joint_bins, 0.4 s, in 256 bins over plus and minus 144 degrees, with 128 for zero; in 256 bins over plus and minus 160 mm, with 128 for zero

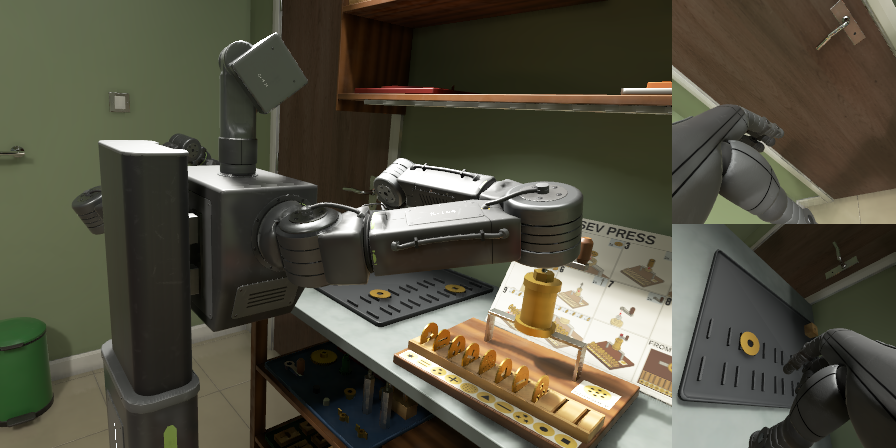R joints 106 50 -90 141 73 -67 36, 388 -67 1015, 23 -13 -97, 54 84 2, 41, tips 12 2 105, 12 76 105, 5 36 63, -8 34 55, -18 33 50. L joints 115 130 -84 117 77 -63 10, 293 609 1053, 31 14 -94, -85 -40 -34, 81, tips 13 10 103, 18 -89 104, 3 -90 105, -11 -90 102, -24 -88 86. Torso joints 657. Base. Camera -286 -712 1304, 60 76 -24, 80 -60 6

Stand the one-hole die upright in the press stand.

122 115 121 120 107 132 121 131 128 128 128 128 128 128 128 128 128 128 128 128 128 128 128 128 128 128 128 128 128 128 255 128 128 128 128 128 128 128 128 128 128 128 128 128 128 128 128 128 128 128
